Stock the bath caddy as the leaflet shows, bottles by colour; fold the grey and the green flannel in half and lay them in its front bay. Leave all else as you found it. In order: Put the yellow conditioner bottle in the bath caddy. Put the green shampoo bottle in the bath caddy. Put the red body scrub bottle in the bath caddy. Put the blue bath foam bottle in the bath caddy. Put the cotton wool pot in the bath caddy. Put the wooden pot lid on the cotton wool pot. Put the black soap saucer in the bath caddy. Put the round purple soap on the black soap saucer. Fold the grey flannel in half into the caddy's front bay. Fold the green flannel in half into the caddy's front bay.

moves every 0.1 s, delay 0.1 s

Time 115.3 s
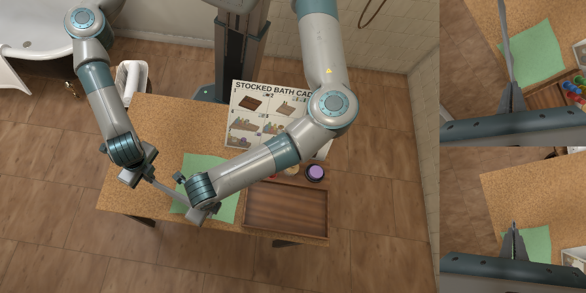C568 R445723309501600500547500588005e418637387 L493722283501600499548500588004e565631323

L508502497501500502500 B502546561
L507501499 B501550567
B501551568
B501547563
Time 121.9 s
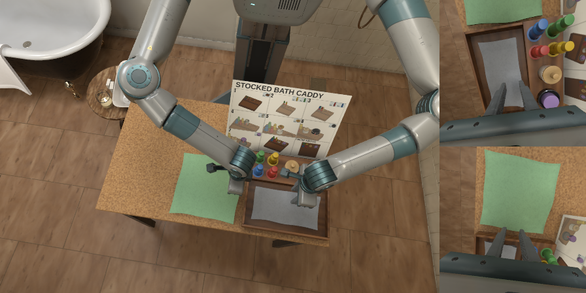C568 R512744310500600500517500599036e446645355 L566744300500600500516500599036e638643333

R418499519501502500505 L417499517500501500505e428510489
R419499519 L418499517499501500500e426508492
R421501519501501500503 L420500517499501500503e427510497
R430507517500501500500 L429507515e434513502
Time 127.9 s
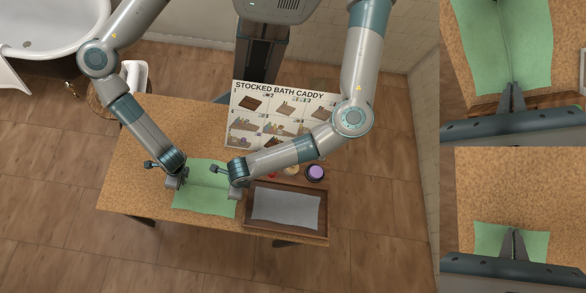C568 R464764318501600500518500598005e418652375 L517764309500600500518500598005e590661335

hold
hold
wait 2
R500496502 L502495501
R500487502 L502487501
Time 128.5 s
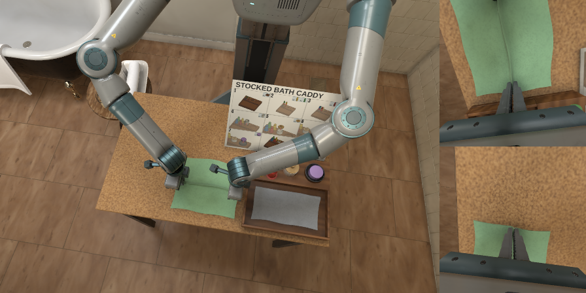C568 R464764318500600500518500598005e418652375 L517764309500600500518500598004e590661335

R500471502 L502470501
R501453501 L501453501
R501438501 L501438502
R501430502 L502430501e512461486
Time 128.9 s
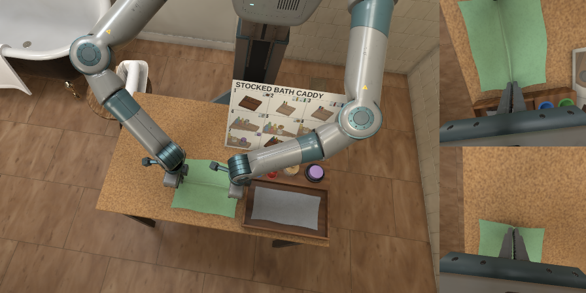C568 R464756319500600500518500598005e416648376 L517755309500600500518500598004e592657333

R501427502 L502427501e509457486
R502428501 L503428500e509457488
R507438498 L508437498e512464491
R515449493 L515449493e515469493
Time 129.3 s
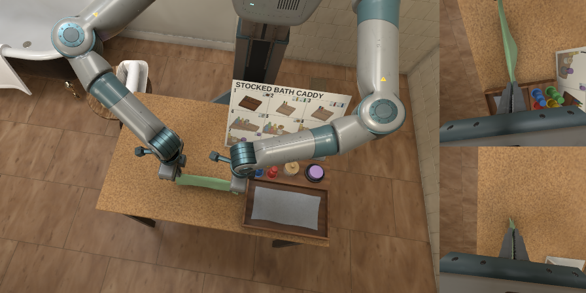C568 R464734319500600499518500598005e410636377 L517733309500600499518501598004e597644328

R529466484 L530467485
R544480475 L545481476500499500500
R558490466500499500500 L559491467
R568495460e561504454 L568496461
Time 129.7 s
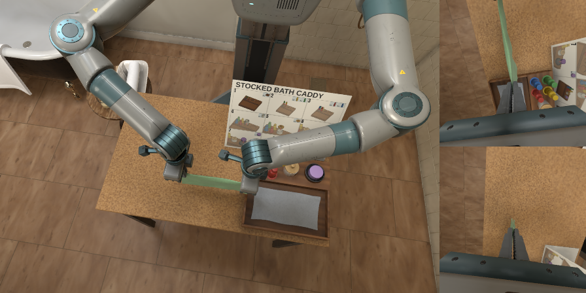C568 R472723313501600500518500598005e414630373 L526723304500600500518500598004e604636326

R573498458e568504454 L573498459500499500500
R576499457499499500500 L576499458
R576499456 L577499458500499499500
R576499457499499500500 L577499458e542497509
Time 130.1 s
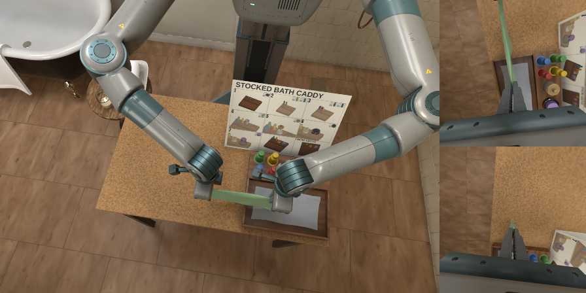C568 R495723300500600501517499598005e433631359 L548723291500600500517500599004e621634327

R577499458 L578499460e538497509
R577500461 L577500463499499499500e536498510
R574501467 L573500468e532499510
R566501474 L566500474e527500509
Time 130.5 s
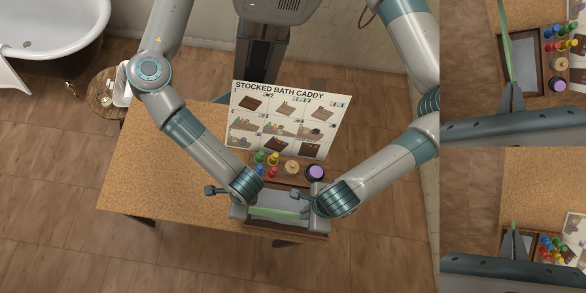C568 R518723286500600501517499599005e459633348 L572723278500600500517500599004e634633330

R551501482498499500500 L551500482e519501507
R535500489 L536500488e512502505
R519500495 L519499494e504503502
L508499498e499503500
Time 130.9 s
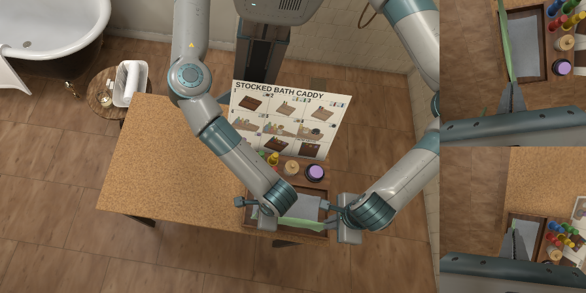C568 R535723280500600500516500599005e481636345 L588723272500600500516500599004e643633333

Le497502499
L500499501500500500500
hold
hold
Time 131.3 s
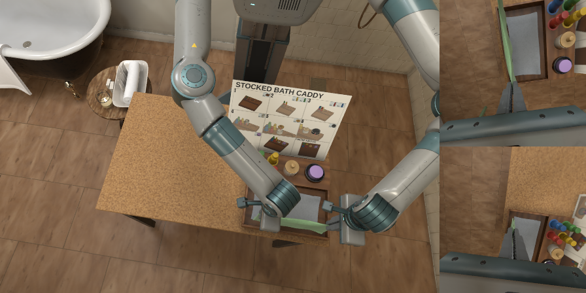C568 R536723280500600500516500599005e484636345 L590723271501600500516500599004e644633334

hold
hold
R498499502 L499498502
R496499502 L498498502
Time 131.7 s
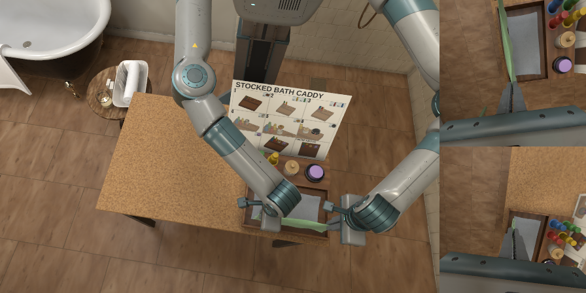C568 R536723280500600500516500599005e484636345 L590723271501600500516500599004e644633334

L498498502
hold
hold
hold
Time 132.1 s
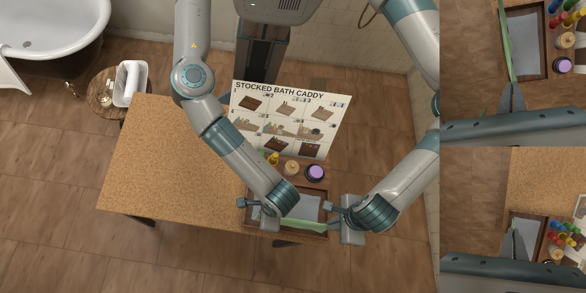C568 R536723280500600500516500599005e483636345 L589723271500600500516500599004e644633334

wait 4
R499504502 L499504501
R499511502 L499511502
R499520505 L500521505
R500527510 L501527509
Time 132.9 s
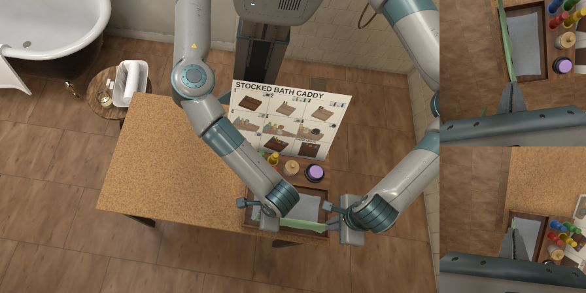C568 R536725280500600500516500599005e484637346 L589724271500600500516500599004e643634334

R502529519 L502529518
R503528527 L503528526
R504527533 L504527533e515511509
R504526535 L505526535
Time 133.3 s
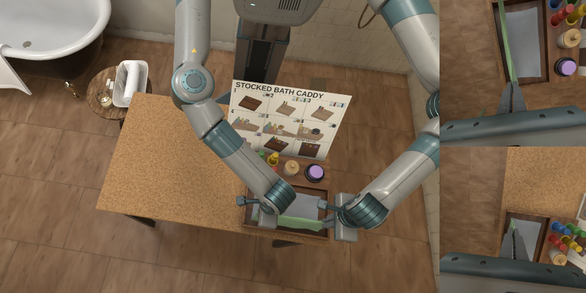C568 R536734284500600500516500599005e482642346 L590733275501600500516500599004e645639335

R504527535 L505527535
R504528535 L505528534
R504529534 L505529533
R504529533 L504529533
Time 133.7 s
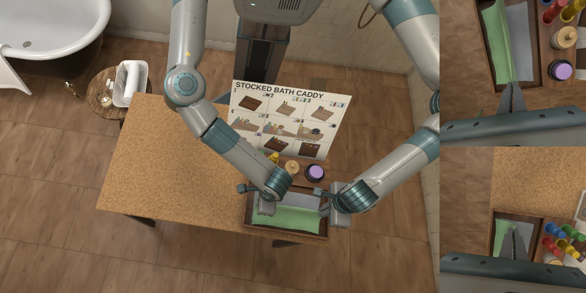C568 R538742294500600499516501599005e477646348 L592742285501600499516500599004e650642338

R503529532 L504529532
R503528529 L503527529
R502523524 L503523524
R501519518 L502518517
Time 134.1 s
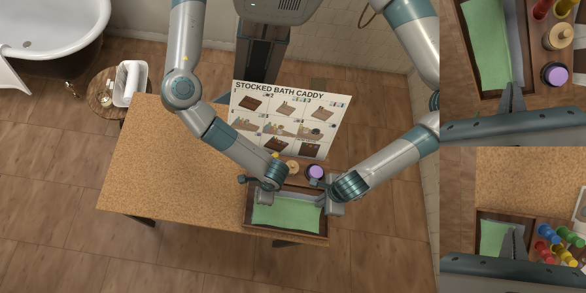C568 R539751303500600500516500599005e475651349 L593751295501600500516500599004e654647341

R501511511 L501511511
L500505506
hold
hold
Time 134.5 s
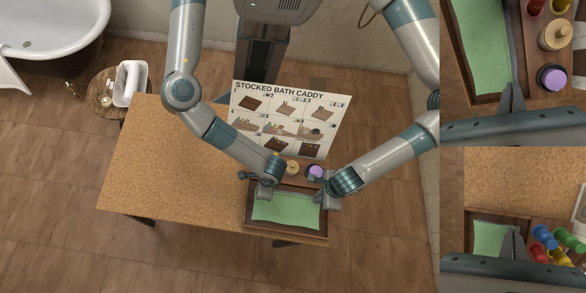C568 R540756307500600500516500599005e474654351 L594756299500600500516500599004e655649343

hold
hold
R499499502
R499499502500500500514 L500499501500500500514
R499498502 L500498501
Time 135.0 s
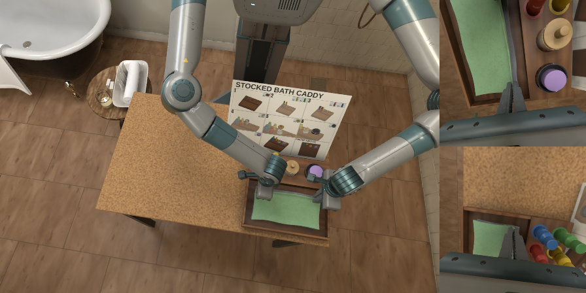C568 R540757308500600500516500599008e474654351 L594756299500600500516500599004e655649343

R499497502 L500497502
R500494506 L500494507
R501489511 L500489511
R501479512 L500479512e508487501
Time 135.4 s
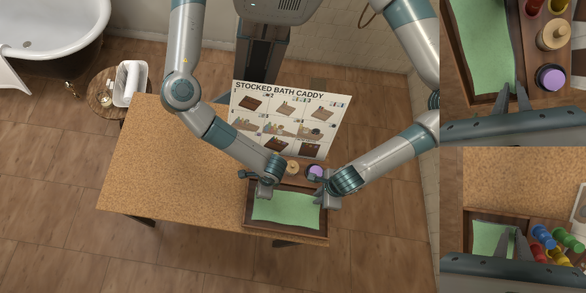C568 R540756308500600500516500599019e474654350 L594756300500600500516500599018e656649343

R500466510500500500521 L500466509500500500521
R500447507 L501447506
R500432505501500500540 L500432505500500500526
R500424504501500500523 L500424504
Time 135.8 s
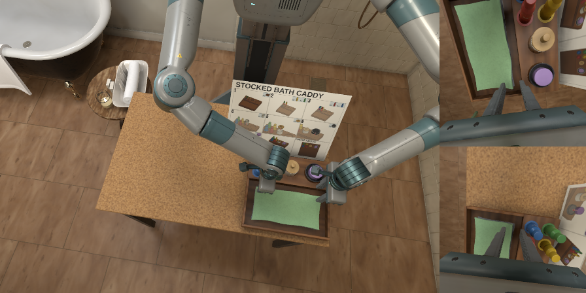C568 R541745311500600499516501599054e470648349 L594745302500600499516501599054e660644344

R499426505501500500511 L500425505501500500508e513462501
R499439504 L500439504
R499456504 L499456503
R499474502 L499475503
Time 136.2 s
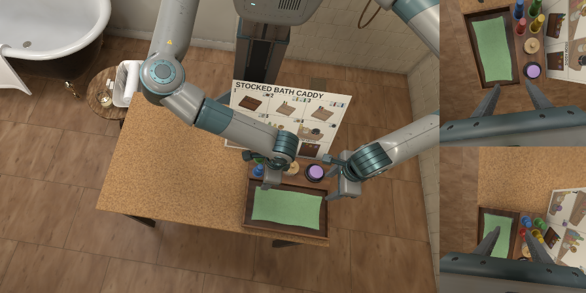C568 R541723312501600500516500599070e466635347 L594723303500600499516501599070e665632345

L500487502
hold
hold
hold
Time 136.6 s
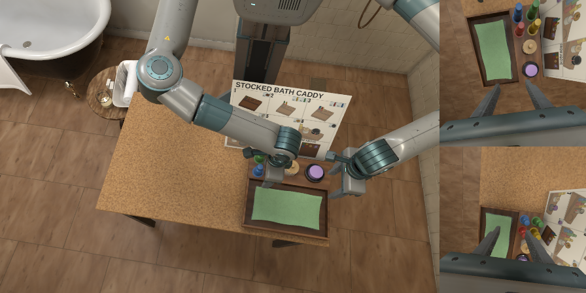C568 R541719312500600500516500599070e465631347 L595719304500600500516500599070e666629345

R499499502
hold
hold
L499499501
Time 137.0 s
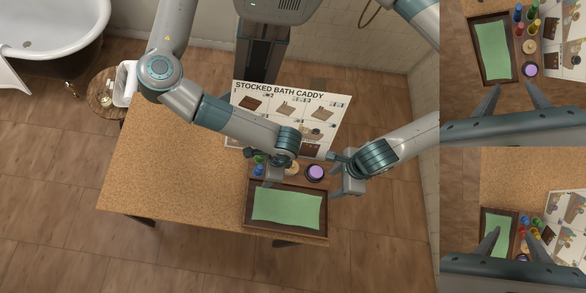C568 R541719312500600500516500599070e465631347 L595719304500600500516500599070e666629345

hold
hold
hold
hold
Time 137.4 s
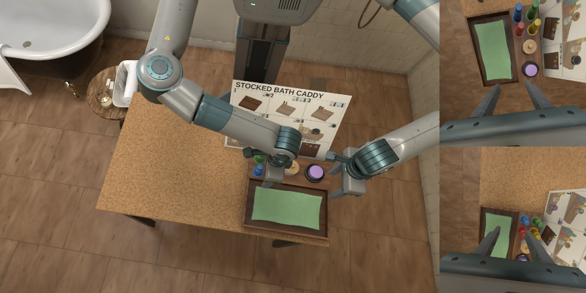C568 R541719312500600500516500599070e465631347 L595719304500600500516500599070e666629345

done
